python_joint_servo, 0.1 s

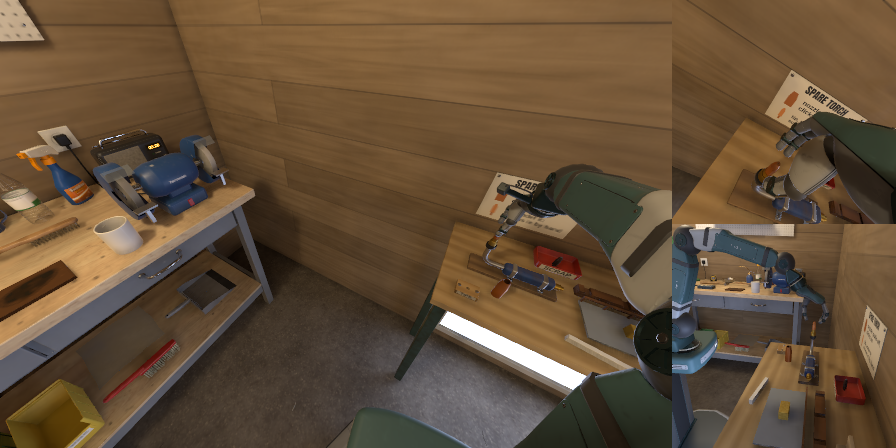R joints 6 9 97 36 15, 620 -38 171, 5 15 -99, 95 -31 0, 42, tips 15 18 124, 24 75 125, 6 75 125. Torso joints 473. Base. Camera 18 206 583, 69 29 -66, 39 -92 0
arm.servo_j([0.110, 0.150, 1.701, 0.626, 0.263])
arm.gripper.move(0.042)
arm.move_thumb(0.015, 0.018, 0.124)
arm.move_index(0.024, 0.075, 0.125)
arm.move_middle(0.006, 0.075, 0.125)
torso.move(0.473)
base.move(0.000, 0.000, 0.000)

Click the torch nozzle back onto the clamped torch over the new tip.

arm.servo_j([0.133, 0.066, 1.733, 0.682, 0.158])
arm.move_thumb(0.015, 0.019, 0.124)
arm.move_middle(0.006, 0.076, 0.126)
